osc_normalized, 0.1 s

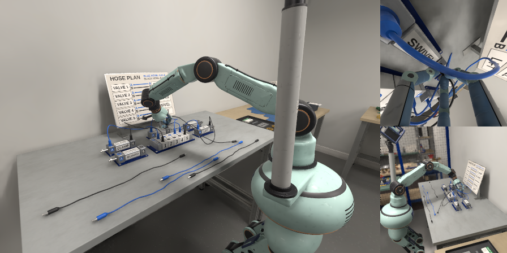R 650 104 926, 27 -60 -75, 37 -66 66, 9, tips 0 -18 146, 9 6 143, -6 5 142. Base. Camera -249 714 1321, 69 -63 -36, -66 -75 3

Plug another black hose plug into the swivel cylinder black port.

[0.008, -0.007, 0.025, 0.002, -0.004, 0.001, 1.00, 0.000, 0.000, 0.000, 0.000, 0.000, 0.000, 0.000, 0.000, 0.000, 0.000, 0.000, 0.000]
